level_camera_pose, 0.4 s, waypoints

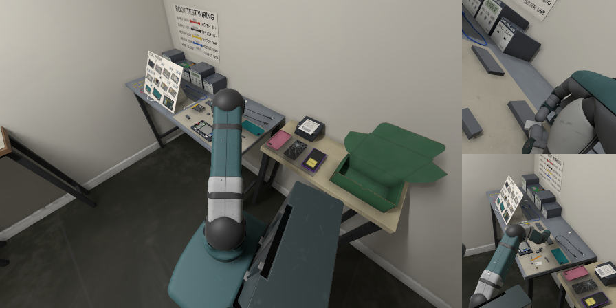R -18 653 878, -9 92 38, 15 -36 92, 1, tips 18 34 106, 18 57 108, 7 43 69. Base. Head -59 50. Camera 1540, 0 77 64, 100 0 0
R496663469491592538515464592001t500500500i500500500m500500500 B500500500 E500500

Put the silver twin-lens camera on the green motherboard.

R497663472513591540485462591000t500502499i500497499
